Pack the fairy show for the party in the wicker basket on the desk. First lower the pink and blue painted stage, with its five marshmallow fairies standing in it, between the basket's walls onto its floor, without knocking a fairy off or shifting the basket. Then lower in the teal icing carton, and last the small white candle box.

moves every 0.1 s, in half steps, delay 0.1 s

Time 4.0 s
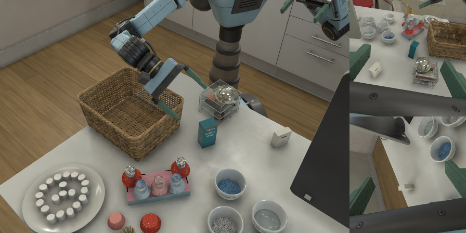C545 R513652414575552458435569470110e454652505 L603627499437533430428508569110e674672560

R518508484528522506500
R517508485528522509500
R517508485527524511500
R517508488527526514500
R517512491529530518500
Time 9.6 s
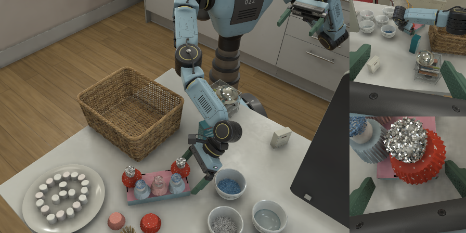C545 R509721397443578474463505593110e511660478 L603640499437533430428508569110e674684560

R481516498501500496500
R487510507505500491500
R495506516507502488500
R496502522508502486500
R499502524509502485500
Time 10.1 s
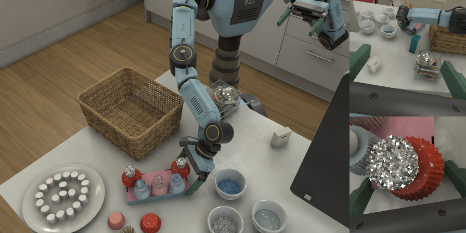C545 R505724399449583477464504593110e506661478 L603640500437533430428508569110e674684560

R500502523511502483500 L500500500
R501504521511502483500
R501504518508502486500
R498502516506502489500
R500500510505502494500
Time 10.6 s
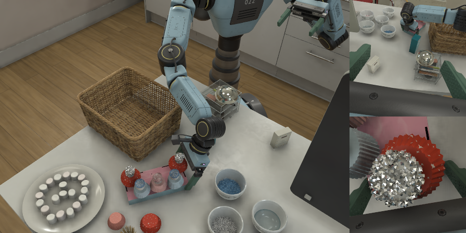C545 R505725405461591485466501594110e497660479 L603640499437533430428508569110e674684560

hold
hold
hold
hold
hold
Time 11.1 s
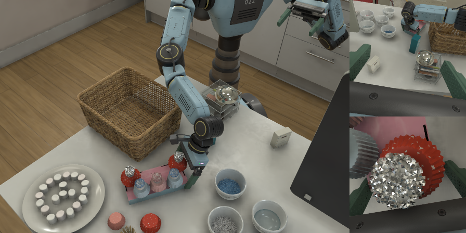C545 R505725405463592487467500594110e495660480 L603640500437533430428508569110e674684560

hold
hold
hold
hold
hold
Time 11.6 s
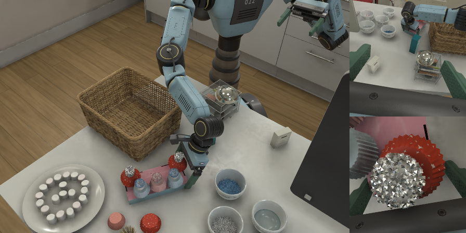C545 R505725405463592487467500594110e495660480 L603640499437533430428508569110e674684560

hold
hold
hold
hold
hold
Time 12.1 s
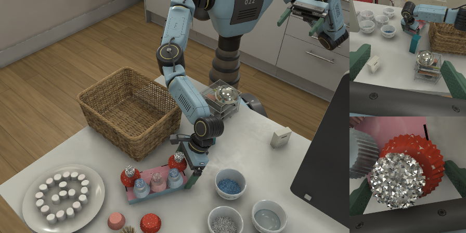C545 R505725405463592487467500594110e495660480 L603640499437533430428508569110e674684560

hold
hold
hold
hold
hold
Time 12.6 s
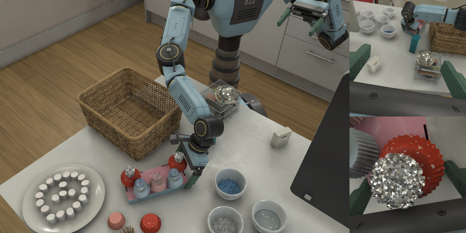C545 R505725405463592487467500594110e495660480 L603640499437533430428508569110e674684560

hold
hold
R502502497500498497500
R504504495501498496500
R504504495502498494500
